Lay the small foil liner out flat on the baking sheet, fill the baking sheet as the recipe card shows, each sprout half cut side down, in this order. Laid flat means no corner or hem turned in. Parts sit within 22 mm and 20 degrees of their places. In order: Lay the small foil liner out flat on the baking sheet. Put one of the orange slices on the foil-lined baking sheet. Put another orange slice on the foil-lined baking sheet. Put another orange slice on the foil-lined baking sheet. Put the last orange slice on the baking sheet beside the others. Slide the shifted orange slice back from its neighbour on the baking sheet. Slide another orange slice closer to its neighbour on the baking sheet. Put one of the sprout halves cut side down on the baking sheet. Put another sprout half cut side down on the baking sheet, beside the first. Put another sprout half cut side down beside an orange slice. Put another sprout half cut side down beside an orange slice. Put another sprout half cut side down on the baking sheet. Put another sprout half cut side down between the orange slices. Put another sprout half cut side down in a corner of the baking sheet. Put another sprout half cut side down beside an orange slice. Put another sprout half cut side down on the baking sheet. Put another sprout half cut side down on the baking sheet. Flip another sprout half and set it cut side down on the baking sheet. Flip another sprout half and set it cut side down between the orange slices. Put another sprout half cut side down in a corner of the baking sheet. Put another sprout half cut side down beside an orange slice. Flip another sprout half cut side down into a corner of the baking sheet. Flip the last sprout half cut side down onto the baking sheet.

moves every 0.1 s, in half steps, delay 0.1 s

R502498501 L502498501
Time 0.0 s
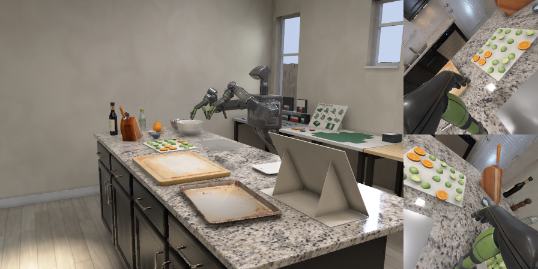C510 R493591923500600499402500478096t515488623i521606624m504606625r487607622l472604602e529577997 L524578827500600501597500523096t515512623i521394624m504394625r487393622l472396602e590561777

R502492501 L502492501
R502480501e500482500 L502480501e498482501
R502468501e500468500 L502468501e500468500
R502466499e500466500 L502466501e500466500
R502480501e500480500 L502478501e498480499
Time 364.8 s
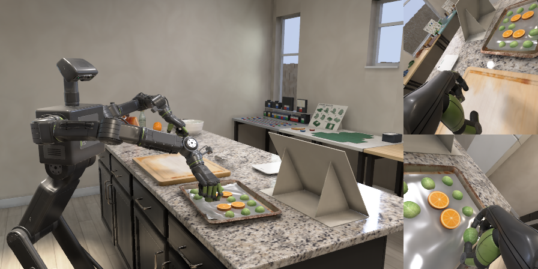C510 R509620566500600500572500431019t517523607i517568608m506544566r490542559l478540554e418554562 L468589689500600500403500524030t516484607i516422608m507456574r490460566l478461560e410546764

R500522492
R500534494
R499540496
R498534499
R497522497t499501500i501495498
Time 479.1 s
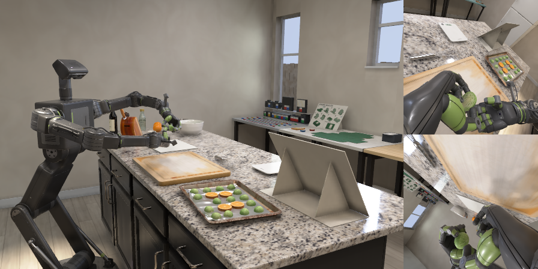C510 R455583727521450584503586550029t516516607i516578608m506544574r490540566l479539559e380575629 L455582730479550416405470506017t517476607i517433608m507456567r490459560l478460554e388547827

R509472531
R505476526
R501484518
hold
hold
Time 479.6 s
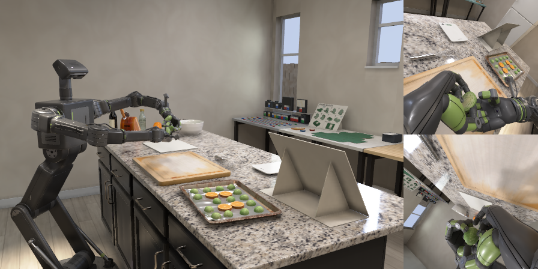C510 R457578734521450584503586550029t516516607i516578608m506544574r490540566l479539559e383572635 L455582730479550416405470506017t517476607i517433608m507456567r490459560l478460554e388547827

Rt500505500i500494500
Rt501512499i501488500
Ri501488500
Rt501509499i501488500
Rt499497500i500499499
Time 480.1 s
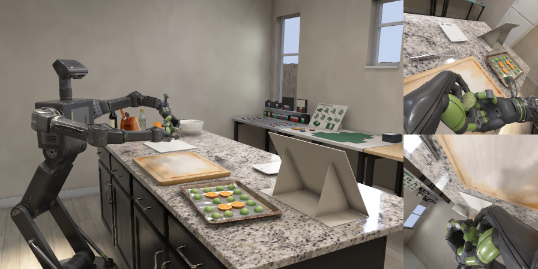C510 R457578734521450584503586550017t517524607i517569609m506544574r490540566l479539559e383571635 L455582730479550416405470506017t517476607i517433608m507456567r490459560l478460554e388547827

Rt499497499i500498497m500500498r500500498l500500498
Ri501498497m500500497r500500497
Rt501503499i501495499m500500497l501500497
R498496499m500500497r500500497
Rt500503500m500500497r500500497l501501498
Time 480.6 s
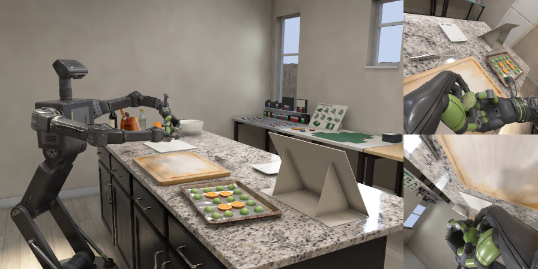C510 R457578734521450584503586550019t517522606i517568608m506544571r490540563l479539557e383572635 L455582730479550416405470506017t517476607i517433608m507456567r490459560l478460554e388547827

Rm500500497l500501498
Rm500500497r499501498
Rl500501498
Ri501495498
R498496499r500501499
hold
